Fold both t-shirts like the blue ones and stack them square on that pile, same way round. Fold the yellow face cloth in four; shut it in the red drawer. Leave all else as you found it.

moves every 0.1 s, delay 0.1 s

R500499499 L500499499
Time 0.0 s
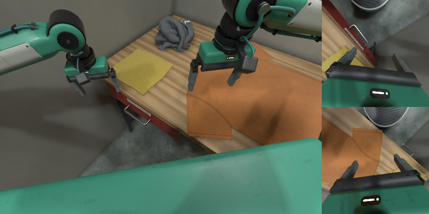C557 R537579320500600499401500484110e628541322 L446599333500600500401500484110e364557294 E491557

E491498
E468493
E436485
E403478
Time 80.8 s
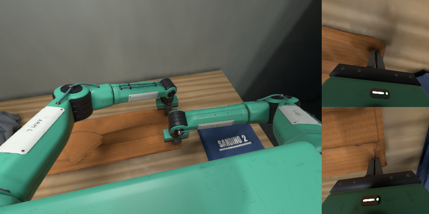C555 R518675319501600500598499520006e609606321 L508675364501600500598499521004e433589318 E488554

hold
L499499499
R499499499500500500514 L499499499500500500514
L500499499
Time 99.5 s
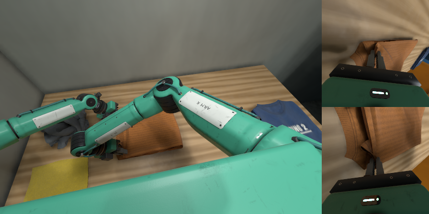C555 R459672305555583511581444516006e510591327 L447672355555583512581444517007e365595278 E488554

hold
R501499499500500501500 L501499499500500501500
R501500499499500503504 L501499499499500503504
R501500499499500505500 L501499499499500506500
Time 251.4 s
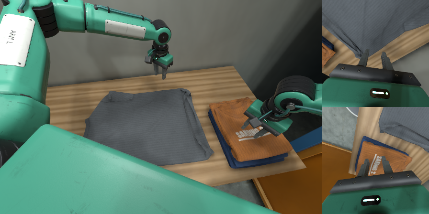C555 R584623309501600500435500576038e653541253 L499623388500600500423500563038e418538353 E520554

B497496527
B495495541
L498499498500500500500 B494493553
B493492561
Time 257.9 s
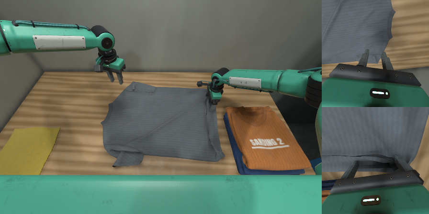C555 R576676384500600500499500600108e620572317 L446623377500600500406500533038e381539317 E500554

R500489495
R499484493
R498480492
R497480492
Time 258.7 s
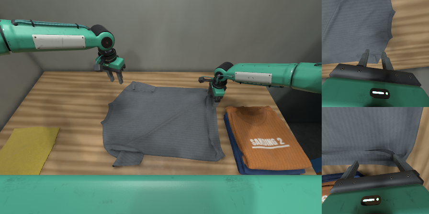C555 R575665380500600500499500600108e625565316 L446623377500600500406500533038e382538317 E500554

R500499498
hold
R500499499
R501499504
R503498510500500500484
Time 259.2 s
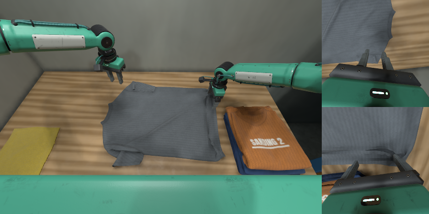C555 R575665381500600500499500600108e624565316 L446623377500600500406500533038e381538317 E500554

R506496518
R508495526501500500477
R509494531
R511494533500500499486
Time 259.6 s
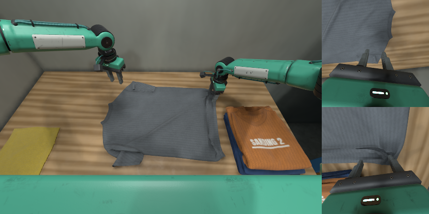C555 R578664390500600500499500600077e621566318 L446623377500600500406500533038e381538317 E500554

R510494532
R510494531501500500486
R510494531
R510495528501500500496
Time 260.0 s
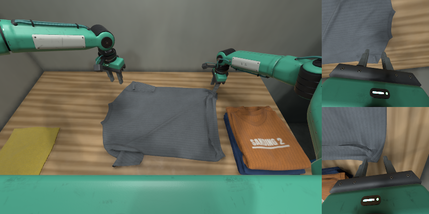C555 R583661406500600500499500600049e610570324 L446623377500600500406500533038e381538317 E500554

R507496521
R504497513
R502498505
hold
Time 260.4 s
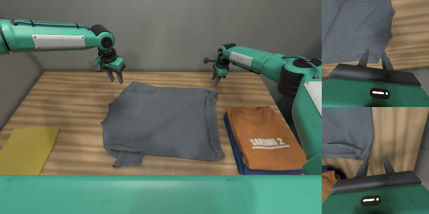C555 R586661413500600500499500600045e603572327 L446623377500600500406500533038e382538317 E500554

hold
R499498494500501500504 L499501500
R497498488500501500515 L497504502
R494498479500502499500 L494509503500501500500
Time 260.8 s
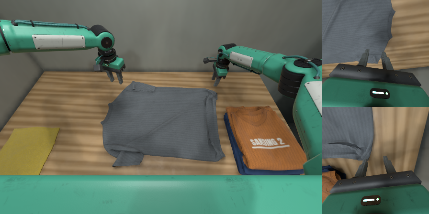C555 R585660412500600500499500600058e604572327 L446623378500600500406500533038e381538317 E500554

R491498470500503499517 L491514505500502500496
R488498461500503500500 L489519507500502500500
R487498457500504501514e525488487 L488522508500502500500
R487499455500504501500e522489488 L487526508500502500500
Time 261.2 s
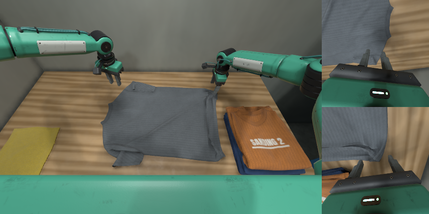C555 R580660395500600501505499600091e618565320 L441632381500600499407500536034e381544318 E500554

R487498457500504500510 L488528508501502500497e505515505
R488499460499505500500 L489529508501503500500
R489499463499505500507 L489530507
R491500466499504500500 L490531505500502500500
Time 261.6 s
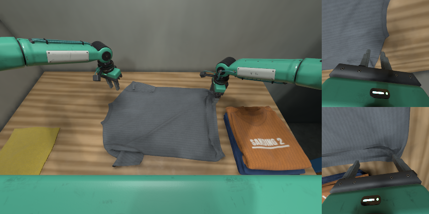C555 R575660378501600501512499599108e627561314 L436646385500600500408500539031e382552319 E500554

R491499470500504500500 L492530505501503500500
R492499473500504500500 L494531503501503500500e508519505
R493501476499504500500 L495532502500502500497e510518505
R495510480 L495532502e510522505
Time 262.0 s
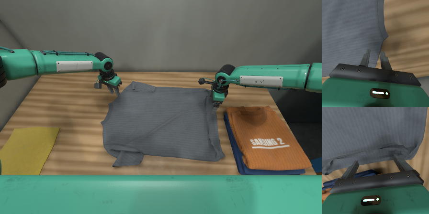C555 R572660367501600501517499599108e630560311 L433658387500600500409500543031e384558320 E500554

R495521482500501501500 L496532502e510523504
R496526486 L497529501e509519502
R497523491500501500500 L498522500e509515503
R499517494 L499516499
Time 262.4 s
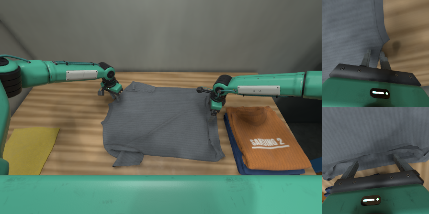C555 R570671360500600500519500598108e630565311 L431673388500600500410500543028e388568322 E500554

R499510496 L499509499
R500504498
R500501498 L500500499
L500499499
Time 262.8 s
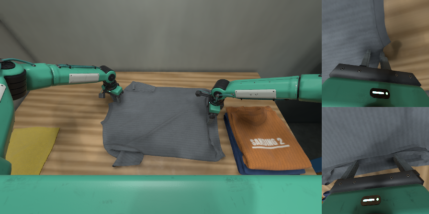C555 R570673360500600500519500598108e630567311 L431675388500600500410500543028e389569322 E500554

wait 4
L499498498
hold
hold
hold
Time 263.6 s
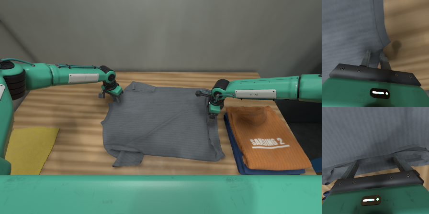C555 R570673360500600500519500598108e630567311 L431675388500600500410500543028e389569322 E500554

R500499500 L500500499
L500501499
R500499499 L500501499
L500501499
L500501499
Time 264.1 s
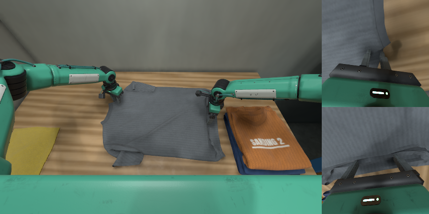C555 R570673360500600500519500598108e630567311 L431676388500600500410500543028e389570322 E500554

L500501499
L500501499500500500494
hold
L500502499
hold
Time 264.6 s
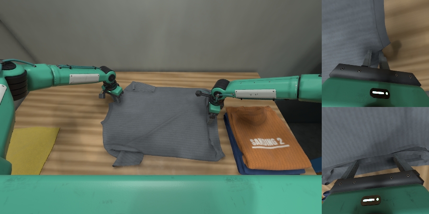C555 R570673360500600500519500598108e630567311 L431676388500600500410500543022e389570322 E500554

L499501499501500500494
hold
L499502498500500500500
hold
L499501498500500500495
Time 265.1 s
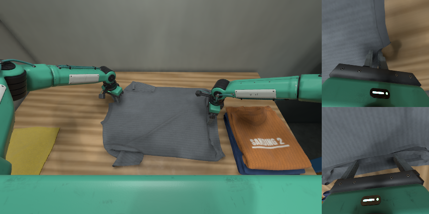C555 R570673360500600500519500598108e629567311 L431676388500600500410500543017e389570322 E500554

hold
L499502499500500500497
hold
L499501498500500501497
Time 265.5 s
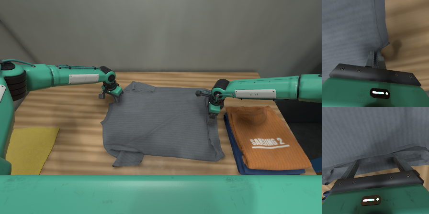C555 R570673360500600500519500598108e629567311 L431676388501600500410500543009e389570322 E500554

hold
L500502499500500500504
hold
L499502498500500500495
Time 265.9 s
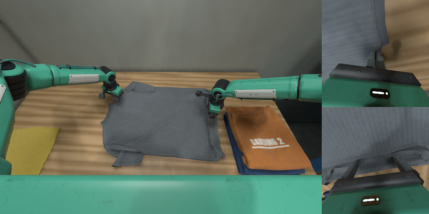C555 R570673360500600500519500598108e629567311 L431676389500600500410500543007e389570322 E500554

hold
hold
L500501498
hold
L499502498
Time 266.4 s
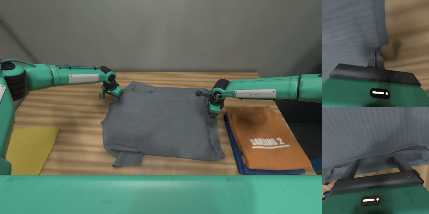C555 R570673360500600500519500598108e630567311 L431676388500600500410500543003e389570322 E500554

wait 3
R500501499
hold
R499501499
R499502499
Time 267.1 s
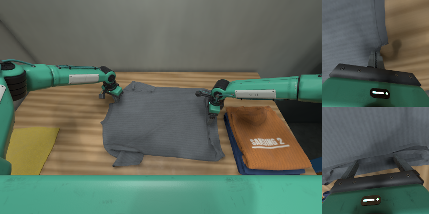C555 R570674360500600500519500598108e629567311 L431676388500600501410500543003e389570322 E500554

R500502499
R500501500
R500501500
R499501499
